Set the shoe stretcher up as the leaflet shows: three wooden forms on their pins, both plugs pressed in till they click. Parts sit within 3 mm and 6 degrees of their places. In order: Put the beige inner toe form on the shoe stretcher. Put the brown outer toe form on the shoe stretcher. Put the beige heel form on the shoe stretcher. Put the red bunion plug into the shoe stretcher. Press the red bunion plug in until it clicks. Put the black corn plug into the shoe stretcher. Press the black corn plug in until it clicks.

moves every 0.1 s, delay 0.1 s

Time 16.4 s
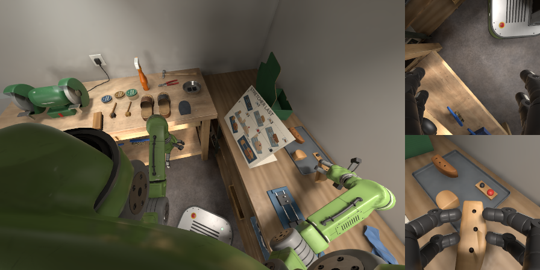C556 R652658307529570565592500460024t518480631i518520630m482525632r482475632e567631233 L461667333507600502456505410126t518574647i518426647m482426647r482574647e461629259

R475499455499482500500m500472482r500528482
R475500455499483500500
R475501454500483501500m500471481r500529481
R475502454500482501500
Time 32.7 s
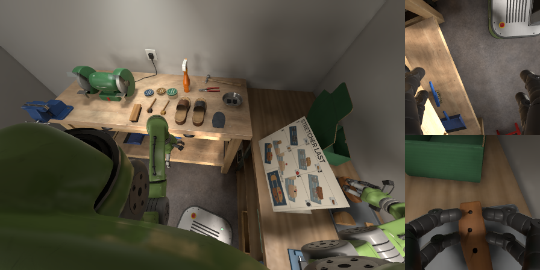C556 R694678298514570570598500480024t518480631i518520631m482525633r482476632e611615238 L461668333507600502456505410126t518574647i518426647m482426647r482574647e460630259

Rm500480490
Rm500480489r500519489
R498492498500499500500m500479488r500520488
R496479497500497500500m500478488
R488469493501494500500m500478487r500521487
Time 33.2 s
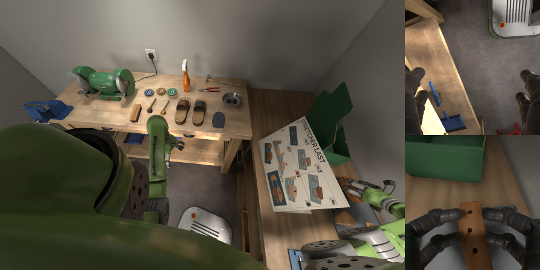C556 R693674297513570571598500482024t518480631i518520631m482525633r482476632e611615237 L461668333507600502456505410126t518574647i518426647m482426647r482574647e460630259

R477466486500491500500m500477486r500522487
R467470479500489500500m500476486
R460478475500488500500m500476485r500523486
R456487473500487501500m500475484r500524485
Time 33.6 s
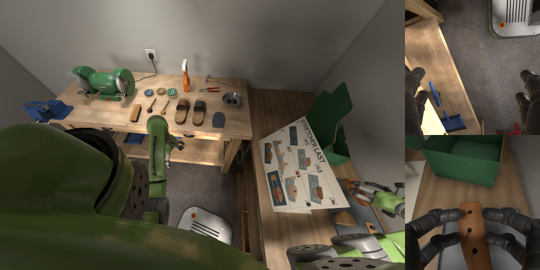C556 R681663289504570572600499496024t518480631i518520631m482525632r482475632e602617233 L461668333507600502456505410126t518574647i518426647m482426647r482574647e460630259

R455492472501487501500r500525485
R456497473501488501500m500474484r500526484
R457502474500488501500m500474483
R462506477500489501500m500473483r500527483
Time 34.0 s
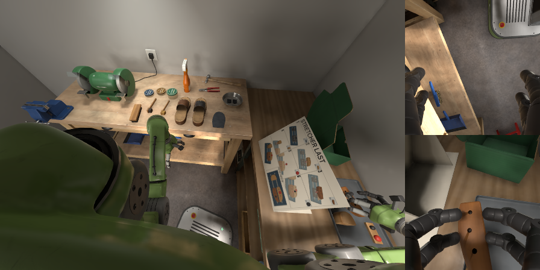C555 R662661277492570571599499512024t518480631i518520631m482524632r482475632e590620228 L461668334507600502456505410126t518574647i518426647m482426647r482574647e460630259

R469508481500491501500m500472482r500528482
R480507487500494501500m500472481
R490503494m500471481r500529481
Rr500530480
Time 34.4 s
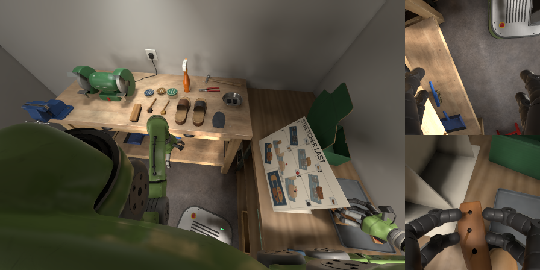C555 R653664272485569570598500521024t518480631i518520631m482524632r482475632e585621226 L462668334507600502456505410126t518574647i518426647m482426647r482574647e461630259

R499500500500499500500m500470480
Rr500531480
Rm500469480
R499498499
B499500496
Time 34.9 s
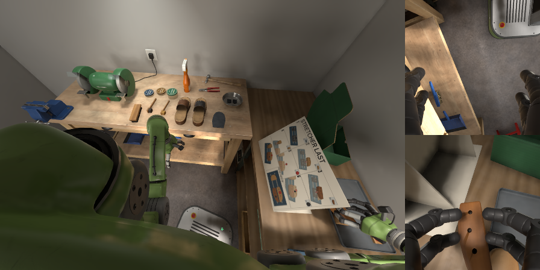C556 R653664272484569570598500522024t518480631i518520631m482524632r482475632e586621226 L461668334507600502456505410126t518574647i518426647m482426647r482574647e460630259

B496500485
B492500470
B488500455
B485499443
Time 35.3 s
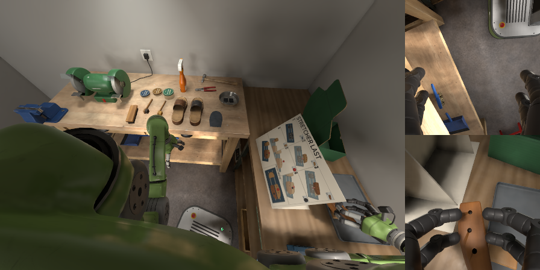C556 R653664271484570570598500522024t518480631i518520631m482524632r482475632e586621225 L461668333507600502456505410126t518574647i518426647m482426647r482574647e460630258

B483499434
B482500430
B482500431
B483500435
